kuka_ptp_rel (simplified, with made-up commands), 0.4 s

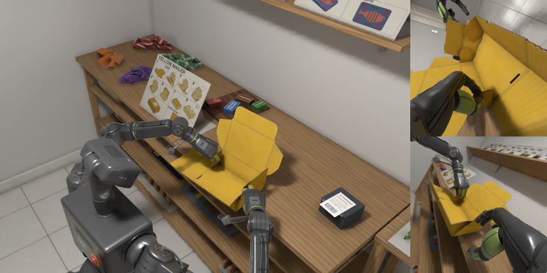R joints 53 72 -41 120 93 -40 -7, 474 -192 939, 35 37 -86, 58 64 51, 64, tips 15 7 124, 24 86 125, 6 87 125, -10 40 66, -22 39 60. L joints 86 42 -75 94 86 -56 -45, 584 114 900, 54 6 -84, -9 100 2, 0, tips 16 -44 121, 19 -56 124, 8 -55 122, -10 -43 56, -22 -42 51. Torso joints 267. Base. Camera -303 -823 2022, 53 59 -61, 74 -67 0

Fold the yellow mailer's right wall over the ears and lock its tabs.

R: PTP_REL {A1 -12.04, A2 -1.52, A3 4.35, A4 11.10, A5 -41.38, A6 2.86, A7 55.58}
R: GRIP(65.3)
R: SET_index({index_x 0.1, index_y 1.4, index_z 0.0})
R: SET_ring({ring_x 1.1, ring_y -0.1, ring_z -0.1})
L: PTP_REL {A1 -0.21, A2 1.76, A3 -6.67, A4 12.49, A5 -25.09, A6 4.75, A7 28.25}
SET_torso({t1 -4.9})
